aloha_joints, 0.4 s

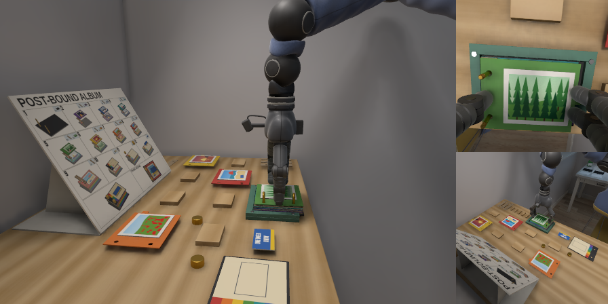R joints 127 51 -129 132 -69 10 -126, 574 -298 49, 0 0 -100, 35 -94 0, 100, tips 0 -63 177, 15 59 178, -15 59 178. Torso joints 593. Base. Camera 347 365 295, 46 -85 -23, -88 -48 -1
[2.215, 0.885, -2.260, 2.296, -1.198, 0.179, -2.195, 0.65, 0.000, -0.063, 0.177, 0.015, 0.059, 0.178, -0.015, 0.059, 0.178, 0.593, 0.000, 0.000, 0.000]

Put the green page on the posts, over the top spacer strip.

[2.213, 0.883, -2.260, 2.294, -1.198, 0.179, -2.195, 0.68, 0.000, -0.065, 0.177, 0.015, 0.062, 0.178, -0.015, 0.062, 0.178, 0.593, 0.000, 0.000, 0.000]
